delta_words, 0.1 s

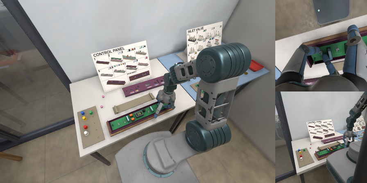R 177 707 429, 0 100 1, -81 0 58, 16, tips 0 -18 157, 108 0 150, 0 17 158, -108 0 150. Base. Head -23 52. Camera 759, 0 79 61, 100 0 0

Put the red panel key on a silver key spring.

R up 17 open 10t500496500i513500491m500505499r488500491 B500500500 E501500
